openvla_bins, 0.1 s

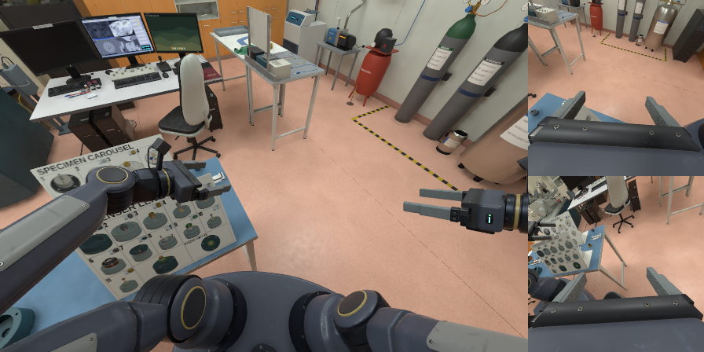R 361 55 425, -60 -6 80, 79 -20 58, 110. L -142 -1 507, 62 -12 78, 70 54 -47, 110. Base. Camera 727, 0 -64 -77

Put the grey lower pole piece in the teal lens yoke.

128 128 128 128 128 128 255 127 125 129 132 126 135 255 128 128 128
